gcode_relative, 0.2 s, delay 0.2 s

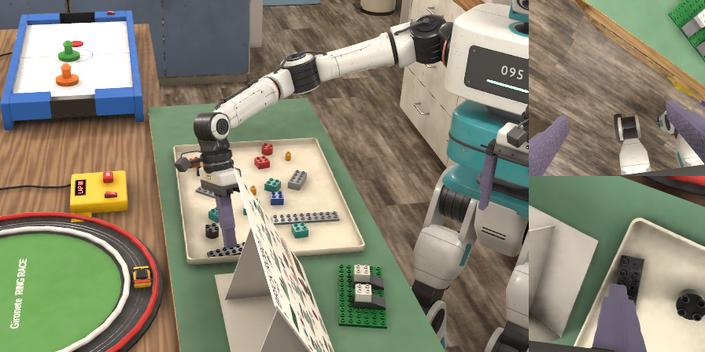R 587 -401 38, 16 33 -93, -41 -83 -37, 0. L 414 151 253, 0 0 -100, 0 -100 0, 128. Base. Camera 1664 483 1042, -69 -51 -51, -60 80 2

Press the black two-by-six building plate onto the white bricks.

T1 G91 G1 X0.2 Y-0.2 Z-1.3 A0.0 B0.0 C0.0 S1.4
